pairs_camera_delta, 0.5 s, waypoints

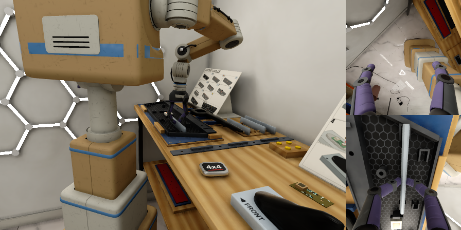R 19 28 937, -7 96 27, -94 2 -33, 6, tips 0 -11 145, 0 11 146. L -424 -147 1034, -4 96 27, 95 12 -28, 126, tips 0 75 146, 0 -74 147. Base. Camera 328, 3 -96 -27

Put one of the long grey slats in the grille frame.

R: position x=+0 y=+1 z=+1 grip=+11 thumb thumb_x=+0 thumb_y=-6 thumb_z=+0 index index_x=+0 index_y=+5 index_z=+0 | L: position x=+0 y=+0 z=+0 | base forward=+0 left=+0 turn_left=+0.0
